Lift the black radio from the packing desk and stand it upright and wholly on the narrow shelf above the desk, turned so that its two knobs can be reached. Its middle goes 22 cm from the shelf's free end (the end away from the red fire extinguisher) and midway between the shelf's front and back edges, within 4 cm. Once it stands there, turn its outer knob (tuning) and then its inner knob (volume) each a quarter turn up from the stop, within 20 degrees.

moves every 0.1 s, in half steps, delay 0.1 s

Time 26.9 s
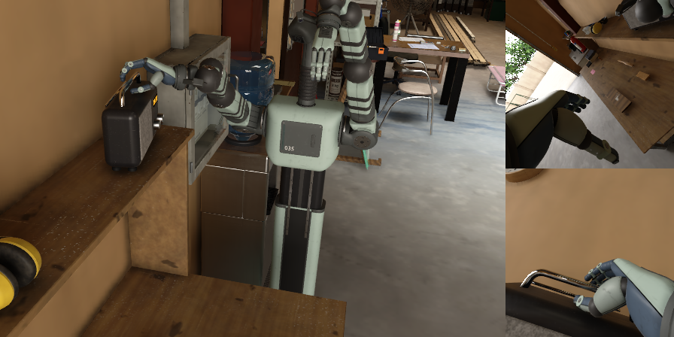C527 R433602553426543448440423521027t513521604i518563605m503560605r489561602e485633638 L550598586500600500522500598081t513510603i518411604m503411605r489410602e590610642

Rt499492501m500501500
Rt499491501
R501502502t498491501
Rt498490501
Rt498489501
hold
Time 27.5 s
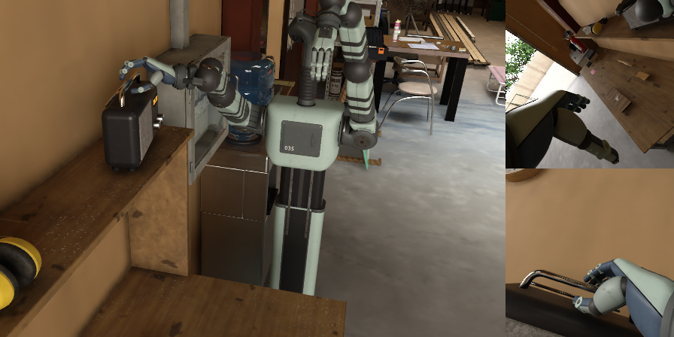C527 R432602553427543448440423522029t514519604i518561605m503561605r489562602e485633638 L550598586500600500522500598081t513510603i518411604m503411605r489410602e590610642

R501502502t497489500
Rt497488500
hold
R503504500
Rt497488501
R504502502
R508500503t496488501
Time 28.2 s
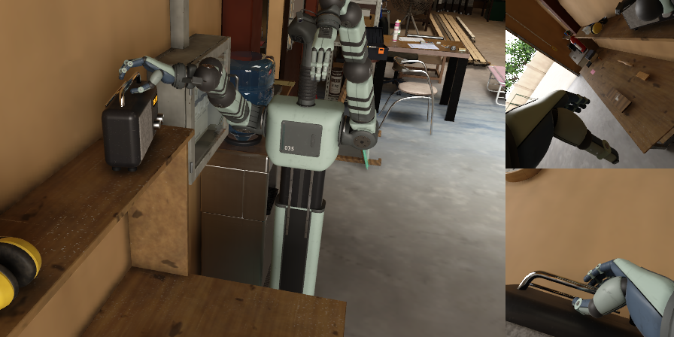C527 R432601553427543447440423522031t513517604i518561605m503561605r489562602e485633638 L550598586500600500522500598081t513510603i518411604m503411605r489410602e590610642

R516496507
R526490512
R538482517
R546476523t497494499
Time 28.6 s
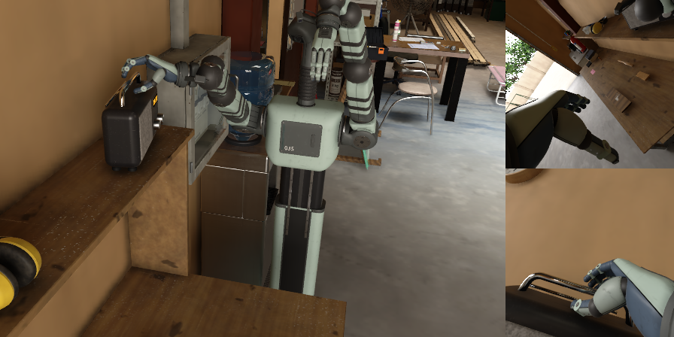C527 R435600554427543448440423521037t512511605i518561605m503561605r489562602e486631639 L550598585500600500522500598081t513510603i518411604m503411605r489410602e590610642

R552476527507502505500t499500499
R553480528513504510500t502508499
R549486526526508518500t503509500
R541492523538510526500t502508500
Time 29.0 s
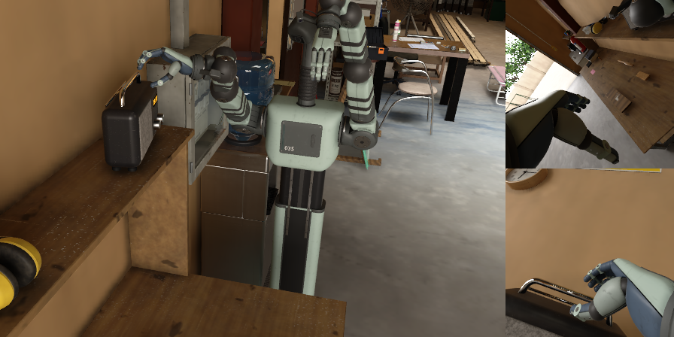C527 R445595559424543452444419517037t511512604i518561605m503561605r489562602e488628641 L550598586500600500522500598081t513510603i518411604m503411605r489410602e590610642

R535498523546512532500
R534502521550514534500
R532504522551514535500
R532504522551514535500
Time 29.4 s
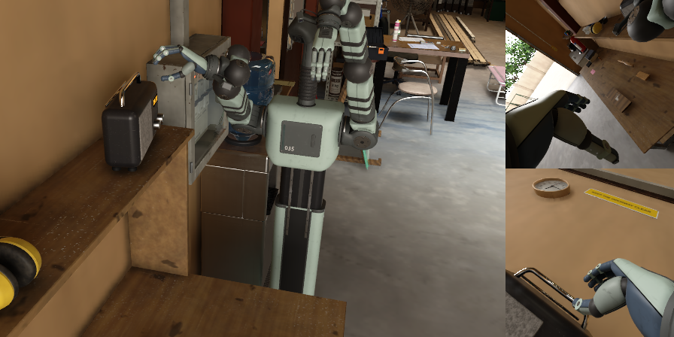C527 R452595563411536473465407492031t512517604i518561605m503561605r489562602e489626642 L550598585500600500522500598081t513510603i518411604m503411605r489410602e590610642

R531502524551514535500
R531504524553514534500
R528504523551514532500e485500505
R527504522551512532500e470506505
